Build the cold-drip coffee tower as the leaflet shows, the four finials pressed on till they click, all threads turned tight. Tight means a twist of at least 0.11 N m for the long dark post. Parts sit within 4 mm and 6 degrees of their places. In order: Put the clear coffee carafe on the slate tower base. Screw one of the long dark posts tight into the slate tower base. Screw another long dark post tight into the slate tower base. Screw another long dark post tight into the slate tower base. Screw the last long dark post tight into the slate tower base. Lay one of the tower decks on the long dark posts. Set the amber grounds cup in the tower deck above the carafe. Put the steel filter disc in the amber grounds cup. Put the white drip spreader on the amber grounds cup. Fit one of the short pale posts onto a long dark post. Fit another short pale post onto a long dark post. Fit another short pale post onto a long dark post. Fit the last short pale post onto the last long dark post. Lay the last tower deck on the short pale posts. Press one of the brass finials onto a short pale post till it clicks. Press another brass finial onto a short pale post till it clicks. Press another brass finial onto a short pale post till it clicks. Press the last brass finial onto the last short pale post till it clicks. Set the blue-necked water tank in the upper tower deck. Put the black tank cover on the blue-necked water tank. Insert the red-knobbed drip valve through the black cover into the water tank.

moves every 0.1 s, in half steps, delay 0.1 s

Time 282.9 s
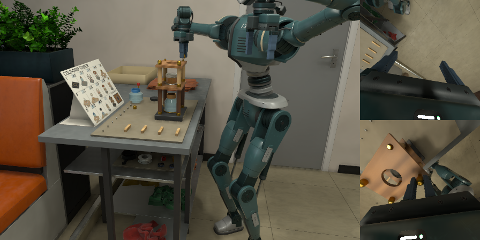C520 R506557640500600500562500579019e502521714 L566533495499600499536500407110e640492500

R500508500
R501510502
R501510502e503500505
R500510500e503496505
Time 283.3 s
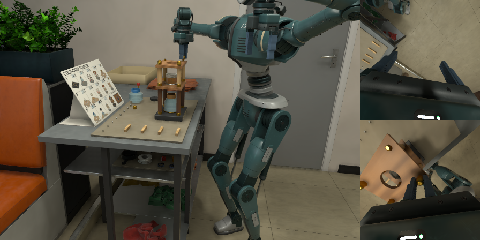C520 R506558640500600501562499578019e502522713 L566533494499600499536500407110e640492500

R500510500
R500510500
R500512500
R500516500
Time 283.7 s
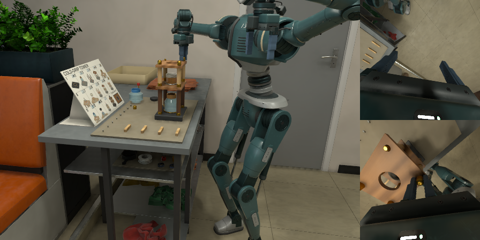C520 R506560641500600501562500578019e502521714 L566533494499600499536500407110e640492500

R500520500
R498500501500500500500
R500500500
hold
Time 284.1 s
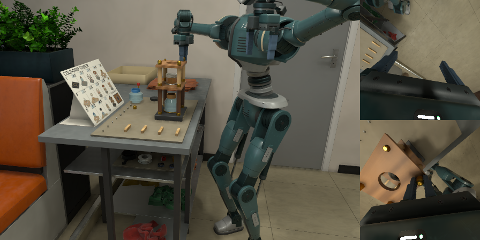C520 R505560641499600501562500578019e502521714 L566533494499600499536500407110e640492500

hold
hold
hold
R500500500500500500512
hold
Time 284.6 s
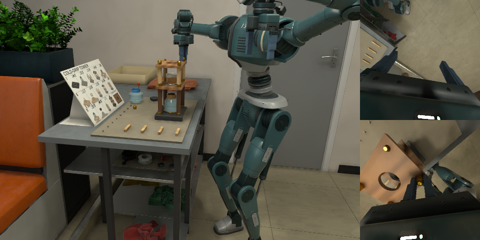C520 R505561641499600501562500578019e502522714 L566533495499600499536500407110e640492500

R500500500501498497500
hold
R500500500500500500500
hold
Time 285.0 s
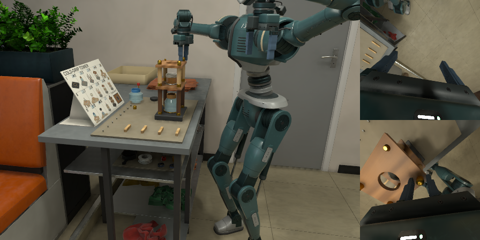C520 R505561640500600501562499579031e502522714 L566533495499600499536500407110e640492500

hold
R496468500
R485442502
R455450507
